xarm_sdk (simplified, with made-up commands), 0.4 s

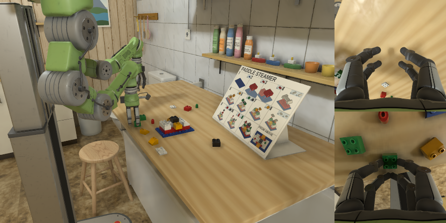R 278 106 882, 0 0 -100, -7 -100 0, 26, tips 18 -21 146, 18 21 146, -18 5 145, -18 -5 146. L 371 457 955, 0 0 -100, 63 78 0, 42, tips 19 29 147, 18 -29 147, -18 -29 147, -18 29 146. Base. Camera 132 -988 1360, 26 89 -36, 96 -29 -2
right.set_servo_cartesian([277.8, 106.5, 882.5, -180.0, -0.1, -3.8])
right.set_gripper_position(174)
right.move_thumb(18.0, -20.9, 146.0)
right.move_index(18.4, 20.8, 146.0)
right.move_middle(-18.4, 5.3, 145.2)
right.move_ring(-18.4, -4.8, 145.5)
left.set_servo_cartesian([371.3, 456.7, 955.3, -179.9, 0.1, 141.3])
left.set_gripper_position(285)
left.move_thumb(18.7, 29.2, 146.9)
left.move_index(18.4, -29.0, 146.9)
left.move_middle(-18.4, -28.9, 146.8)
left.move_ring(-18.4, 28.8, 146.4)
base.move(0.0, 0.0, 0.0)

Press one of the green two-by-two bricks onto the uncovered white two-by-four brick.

right.set_servo_cartesian([283.7, 100.0, 904.6, -180.0, -0.1, -3.5])
right.set_gripper_position(67)
right.move_thumb(18.0, 11.6, 129.3)
right.move_index(18.4, -23.1, 119.0)
right.move_middle(-18.4, -33.6, 114.3)
right.move_ring(-18.4, 33.9, 113.8)
left.set_servo_cartesian([371.3, 456.6, 955.4, -179.9, 0.1, 141.3])
left.set_gripper_position(286)
left.move_thumb(18.7, 29.3, 146.9)
left.move_index(18.4, -29.3, 147.0)
left.move_middle(-18.4, -29.3, 146.9)
left.move_ring(-18.4, 28.9, 146.3)
